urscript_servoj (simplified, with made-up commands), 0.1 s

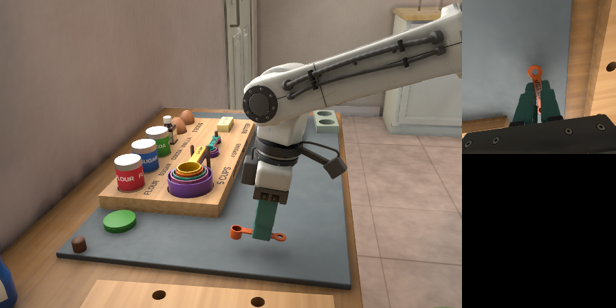R joints -106 76 120 111 -57 -60 -21, 579 267 56, 16 7 -98, -9 99 6, 12. Torso joints 528. Base. Camera 502 810 436, 20 -89 -41, -98 -20 -4
servoj([-1.8542, 1.3266, 2.0999, 1.9378, -0.9995, -1.0538, -0.3735])
rq_move(222)
set_torso([0.528])
set_base([0.000, 0.000, 0.0000])

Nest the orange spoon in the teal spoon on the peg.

servoj([-1.7935, 1.2742, 2.0315, 2.0117, -0.9564, -1.2159, -0.6330])
rq_move(230)
set_base([0.000, 0.000, 0.0003])
